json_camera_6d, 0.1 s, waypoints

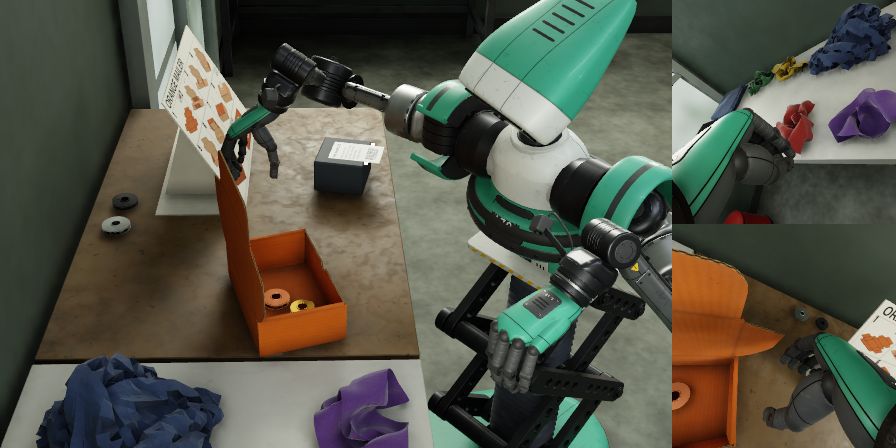R -154 -96 1612, 13 90 43, -97 2 25, 62, tips 15 8 124, 21 85 125, 4 85 125, -13 86 122, -27 85 110. L 225 199 1155, -16 86 48, 85 -13 51, 0, tips 15 -44 124, 21 -54 126, 4 -50 125, -12 -51 122, -28 -53 109. Base. Camera 1011, 1 -83 -56
{"right": {"position": [-0.154, -0.096, 1.612], "rotation": [-0.213, 0.445, -0.870, -0.969, 0.020, 0.248], "gripper": 0.062, "thumb": [0.015, 0.008, 0.124], "index": [0.021, 0.085, 0.125], "middle": [0.004, 0.085, 0.125], "ring": [-0.013, 0.086, 0.122], "little": [-0.027, 0.085, 0.110]}, "left": {"position": [0.225, 0.199, 1.155], "rotation": [-0.507, -0.484, 0.713, 0.847, -0.131, 0.515], "gripper": 0.000, "thumb": [0.015, -0.044, 0.124], "index": [0.021, -0.054, 0.126], "middle": [0.004, -0.050, 0.125], "ring": [-0.012, -0.051, 0.122], "little": [-0.028, -0.053, 0.109]}, "base": [0.000, 0.000, 0.000]}

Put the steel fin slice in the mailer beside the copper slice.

{"right": {"position": [-0.255, -0.092, 1.654], "rotation": [-0.314, 0.463, -0.829, -0.942, -0.041, 0.334], "gripper": 0.062, "thumb": [0.015, 0.009, 0.124], "index": [0.022, 0.085, 0.125], "middle": [0.004, 0.086, 0.125], "ring": [-0.013, 0.086, 0.122], "little": [-0.028, 0.089, 0.109]}, "left": {"position": [0.225, 0.199, 1.154], "rotation": [-0.506, -0.490, 0.710, 0.848, -0.131, 0.514], "gripper": 0.000, "thumb": [0.016, -0.047, 0.123], "index": [0.020, -0.050, 0.125], "middle": [0.004, -0.049, 0.125], "ring": [-0.012, -0.051, 0.122], "little": [-0.028, -0.053, 0.109]}, "base": [0.000, 0.000, 0.000]}
